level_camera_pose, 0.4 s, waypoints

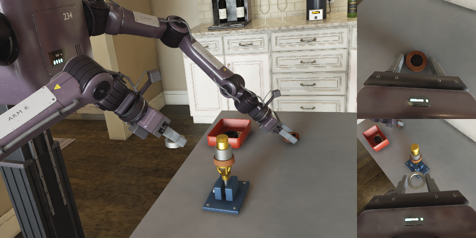R -54 349 779, 57 74 35, 52 0 -85, 47. L 336 567 1166, 72 69 -5, -7 0 -100, 68. Base. Camera 582, -5 36 93, 99 13 0
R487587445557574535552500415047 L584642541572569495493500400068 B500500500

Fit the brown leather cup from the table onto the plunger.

R486587445557574535552500415036 L584642541572569495493500400049 B499500500
